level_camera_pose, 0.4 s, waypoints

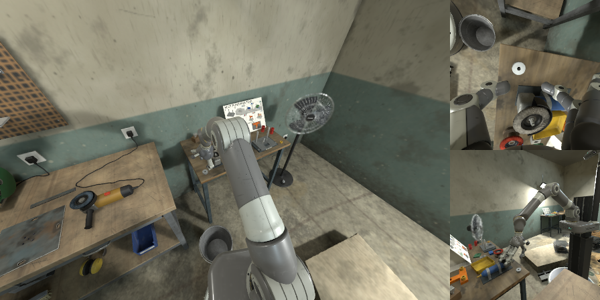R -138 765 705, -13 98 15, -59 -20 78, 59, tips 0 -40 164, 30 125 157, 0 43 172, -30 124 157. Base. Head -8 43. Camera 876, 0 68 74, 100 0 0
R465691426487598515441480578059t500500500i500500500m500500500r500500500 B500500500 E500500

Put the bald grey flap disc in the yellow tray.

R473686432473588539502460592108t500473512m500522506r500499501
